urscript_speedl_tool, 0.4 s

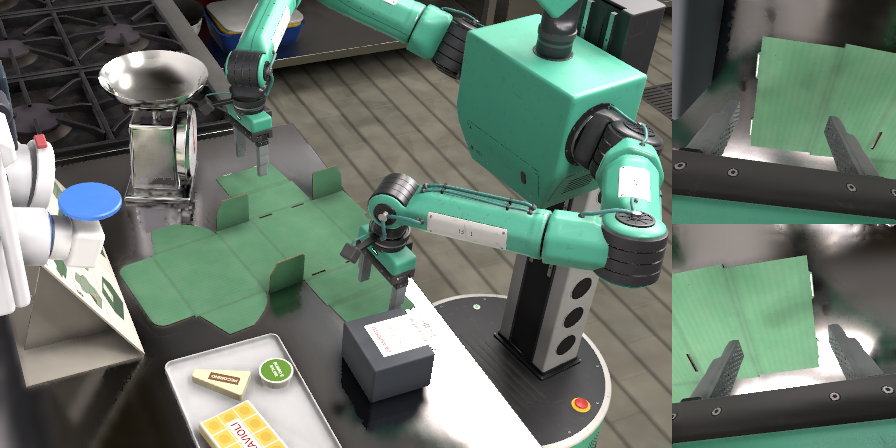R -124 1069 1630, 4 100 -6, -53 8 84, 85. L 131 1069 1226, -4 100 6, -54 -7 84, 85. Base. Camera 1115, 3 60 80, 100 -5 0

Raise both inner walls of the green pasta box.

speedl(in_tool([0.001, 0.003, 0.055, 0.00, 0.00, 0.00]), a=5) # right
rq_move(59) # right
speedl(in_tool([-0.002, -0.003, 0.054, 0.00, 0.00, 0.00]), a=5) # left
rq_move(59) # left
set_base([0.000, 0.000, 0.000])
